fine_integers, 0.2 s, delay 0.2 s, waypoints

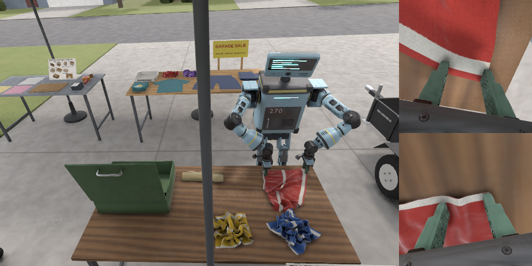R 402 -156 15, 0 0 -100, -100 -1 0, 46. L 379 142 14, 0 1 -100, -100 2 0, 43. Base. Camera 1730 -520 1265, -83 -6 -56, -4 100 -5
40196,-15556,1542,-22302,22111,26,4604,37901,14181,1400,-21926,22358,109,4290,0,0,0

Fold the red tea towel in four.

40213,-15555,1267,-22322,22118,79,4604,37917,14182,1196,-21928,22351,96,4289,-4,48,0
